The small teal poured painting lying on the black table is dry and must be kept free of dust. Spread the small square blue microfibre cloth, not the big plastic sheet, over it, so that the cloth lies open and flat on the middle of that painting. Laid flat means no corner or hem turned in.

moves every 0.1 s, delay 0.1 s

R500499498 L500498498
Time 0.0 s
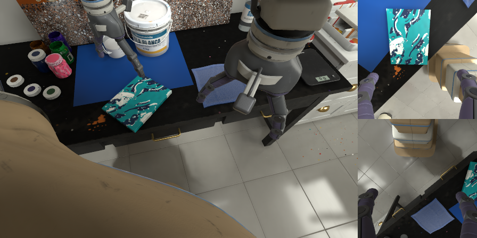C560 R525570290500600500415500553126t500426646i500574647e559482244 L457589345500600500585500447126t500575646i500426647e414492321

L500498499500499500500
L497498503500494498500
L493498508501487495500
L488498513501479491500e475510493
L483500516499471488500e468514490
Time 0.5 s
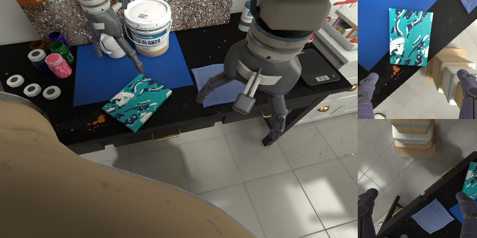C560 R525570290500600500415500553126t500426646i500574647e558482244 L455589348505600501591495459126t500575646i500426647e407495319

L480504519498463485500e462523488
L480510519495459482500e459533488
L484517516492457480500e460543488
L490525513488456478500e465552489
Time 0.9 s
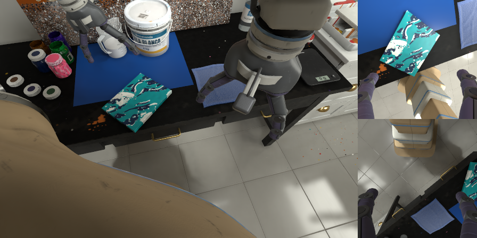C560 R525570290500600500415500553126t500426646i500574647e559482244 L448591356525597503597475506126t500575646i500426647e394504315

L500534509484457477500e473558491
L514540504480461476500e483565495
L528542499477466477500e494567500
L541541494476472480500e506565505
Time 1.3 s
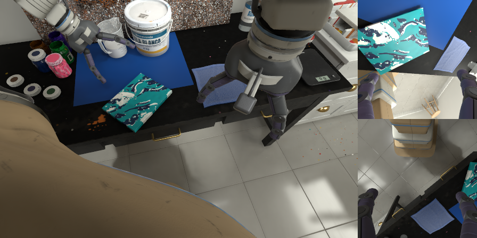C560 R525570290500600500415500553126t500426646i500574647e559482244 L449605360554584506560457567126t500575646i500426647e383528311

L551538490476477483500e515559508
L558531488477483485500e523551511
L557525486479488488500e526543511
L552517486483492491500e526532510
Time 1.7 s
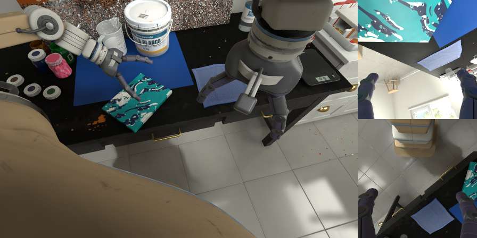C560 R525570290500600500415500553126t500426646i500574647e559482244 L471622357573568500521477595126t500575646i500426647e388554314

L541510487488495494500e521522508
L529505489492497496500e516514506
L516502493495498498500
L506499497
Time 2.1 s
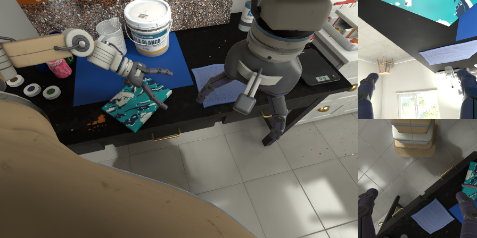C560 R525570290500600500415500553126t500426646i500574647e559482244 L489628352580559493511495599126t500575646i500426647e397564318

L501499498
hold
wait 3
L500497498
L500497497
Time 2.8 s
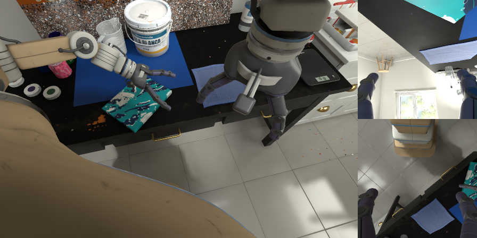C560 R525570290500600500415500553126t500426646i500574647e559482244 L491628351581559493511497599126t500575646i500426647e398565318

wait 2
L500498499
hold
L501498499500500501500t500489500i500511500
L505500500500498505500t500488500i500512500
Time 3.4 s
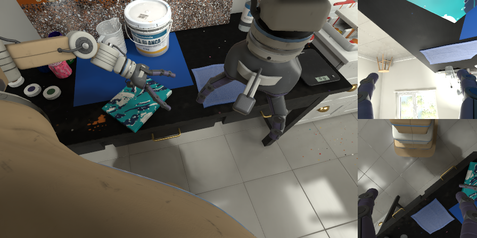C560 R525570290500600500415500553126t500426646i500574647e559482244 L491628351581559493511497599126t500575646i500426647e398565318

L509502500499496508500t500489500i500511500
L512503501499495509500t500493500i500510500
L515504502499495509500t500494500i500511500
L519505503499495510500t500495500i500511500
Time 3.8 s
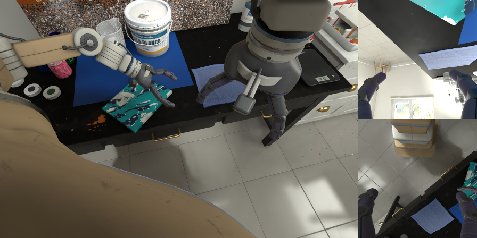C560 R525570290500600500415500553126t500426646i500574647e559482244 L495629352574567497505499600100t500559647i500442647e403567321

L521506504499496510500t500494500i500511500
L524506504499496510500t500493500i500511500
L524505504499495509500t500492500i500511500
L523505503499495509500t500492500i500511500
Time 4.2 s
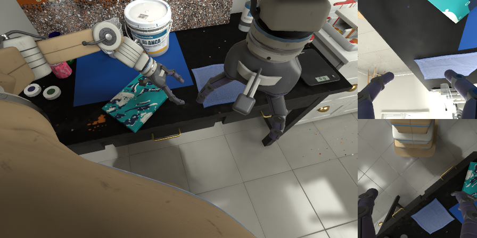C560 R525570290500600500415500553126t500426646i500574647e559482244 L503633354565576499500501600082t500552647i500454647e412569325

L523505502499496509500t500492500i500512500
L523506502499496510500t500492500i500512500
L524506503500495509500t500493500i500512500
L523506503500495509500t500489500i500507500
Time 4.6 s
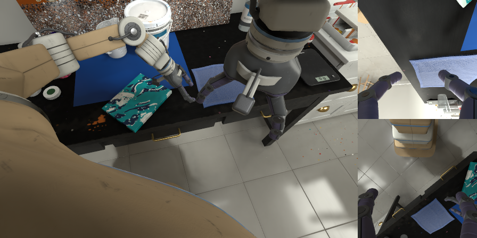C560 R525570290500600500415500553126t500426646i500574647e559482244 L512636356554584502493503600058t500542647i500468647e427570329

L522507502500496509500t500488500i500506500
L522509501500496508500t500487500i500505500
L520510501500495508500t500497499i500506499
L517511501500495508500t500487495i500522492
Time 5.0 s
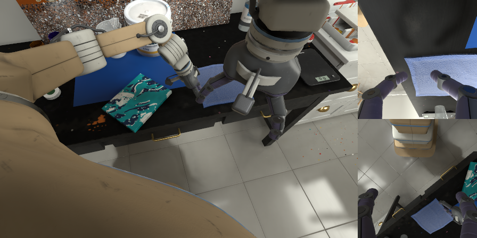C560 R525570290500600500415500553126t500426646i500574647e558482244 L522640358543590504486502599035t500528647i500477647e443570331

L512511500501496507500t500495499i500505499
L507511499t500486496i500514494
L504509499t500502502i500489503
L501506499i500489503
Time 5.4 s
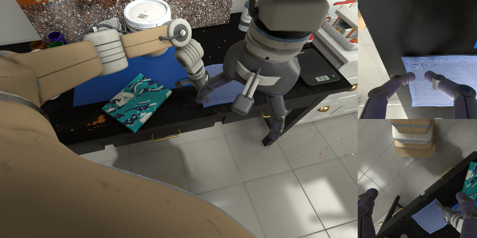C560 R525570290500600500415500553126t500426646i500574647e558482244 L527646358534594507481500598012t500518644i500490643e456569330

L501502498
L500500498
hold
hold
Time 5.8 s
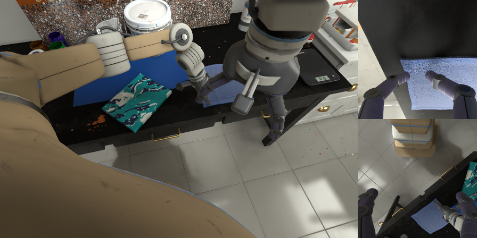C560 R525570290500600500415500553126t500426646i500574647e558482244 L527648358534594507481500598025t500521646i500480646e457569329

L500498498
L500500498
L499504499500499500500
L498506500500498500500
L499506499
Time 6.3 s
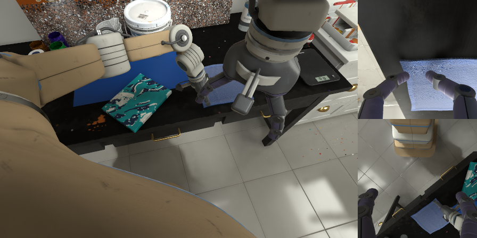C560 R525570290500600500415500553126t500426646i500574647e558482244 L527649359534594507480500598026t500522646i500479646e457570329

L500505498
L500503498
L499502499
L499502499
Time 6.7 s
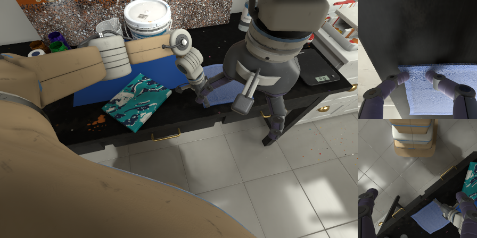C560 R525570290500600500415500553126t500426646i500574647e558482244 L527652359534594507479500598026t500522646i500479646e457571328

R501499499
hold
Lt500498500i500503500
Lt500493498i500510497
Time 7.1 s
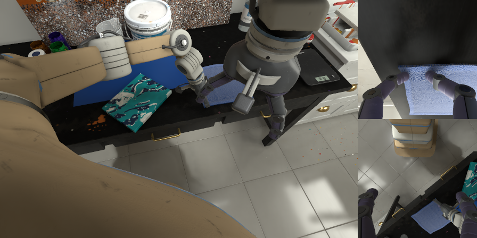C560 R525570290500600500415500553126t500426646i500574647e558482244 L527652359535594507479500598026t500521645i500479646e458571328

Lt500489496i500517494
Lt500488496i500518494
Lt500490497i500514495
Lt500492498i500511497
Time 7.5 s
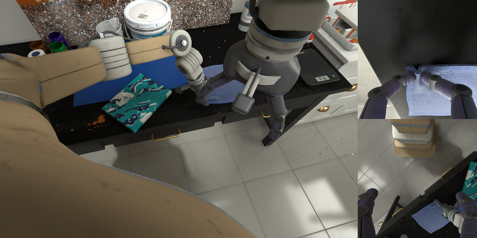C560 R525570290500600500415500553126t500426646i500574647e558482244 L527653359534594507479500598003t500512642i500492642e458571328

L500500498t500491498i500511496
L500501498t500491497i500512495
Lt500490496i500513494
L500501497500500500500t500490496
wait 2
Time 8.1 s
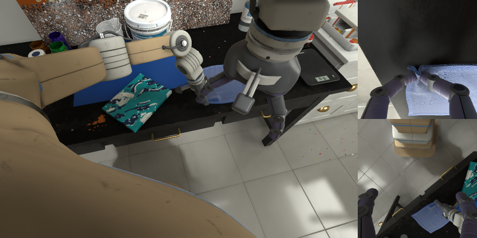C560 R525570290500600500415500553126t500426646i500574647e558482244 L527653359534594508479500598002t500511643i500493643e458571328

L498494498500501501500
L495490498500502501500
L490486498501505502500t500490496i500514494
L483484498503509503500
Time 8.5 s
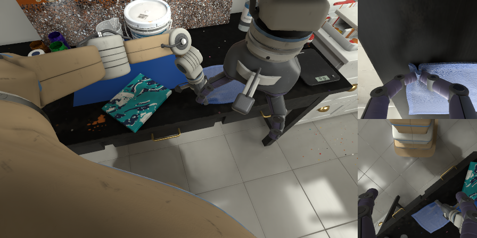C560 R525570290500600500415500553126t500426646i500574647e558482244 L526651359534594508480499598001t500510644i500492643e456570329

L474484498504512504500t500489496
L467486498504515504500i500515493
L463489498503516505500t500489495
L459492497503516506500t500489495i500516493
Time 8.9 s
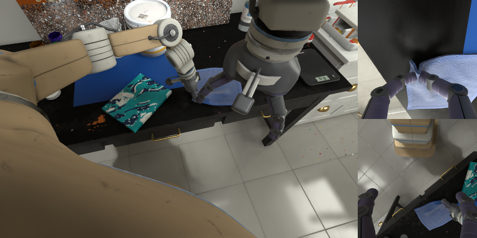C560 R525570290500600500415500553126t500426646i500574647e558482244 L516645359530595507497493600001t500510644i500492644e447568332

L457496497503515505500
L456498497502514505500t500488495
L457498497501512505500
L458498497501511505500i500516492
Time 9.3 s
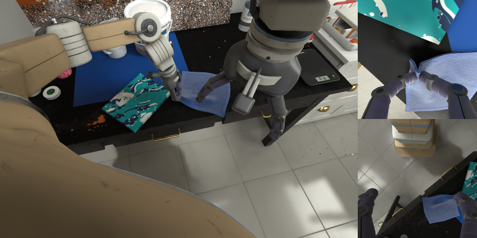C560 R525570290500600500415500553126t500426646i500574647e558482244 L497644358524597505520489597001t500510645i500493644e433565333

L458499497501510505500i500517492
L457499497501509505500
L458498497500507505500t500487494
L457498497500506505500
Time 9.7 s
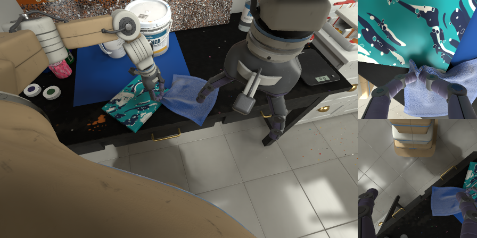C560 R525570290500600500415500553126t500426646i500574647e559482244 L478644358518598504535490593001t500510645i500493644e420562332

L458498497500506504500
L457499497500505504500
L457500497499505505500
L457501497499505505500
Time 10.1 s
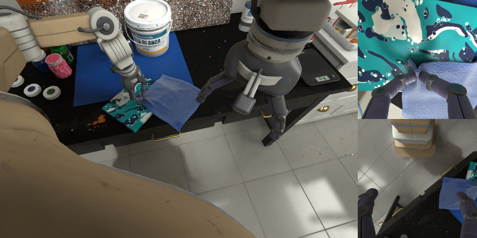C560 R525570290500600500415500553126t500426646i500574647e559482244 L460644357512599503544492590000t500510645i500493644e408558328

L457502498499504505500
L458503498499504504500
L462502498500504504500
L467501500500504504500
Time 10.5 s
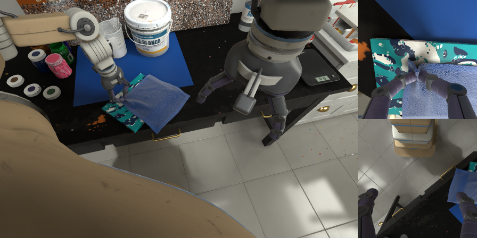C560 R525570290500600500415500553126t500426646i500574647e559482244 L441646357505600500550497586000t500509645i500492644e400554325

L473501500500503503500
L477500501500503502500
L484498501500502502500
L489498500500501501500
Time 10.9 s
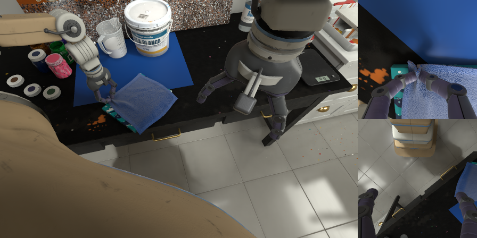C560 R525570290500600500415500553126t500426646i500574647e559482244 L428647357501600500555499584000t500509645i500492644e395552322

L495498499
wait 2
Lt500489495i500515493
Lt500496498i500506497
Lt500503500i500496501
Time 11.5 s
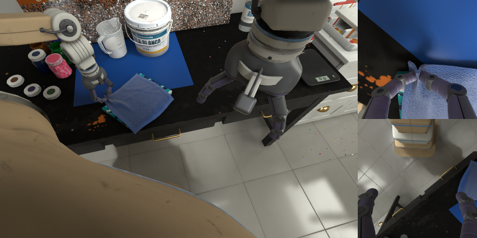C560 R525570290500600500415500553126t500426646i500574647e559482244 L425647358500600500556500583001t500510645i500492645e394551322

Lt500506501i500492502
Lt500506501i500492502
Lt500504501
L500497499t500512500i500488500
L500495499t500516500i500484500
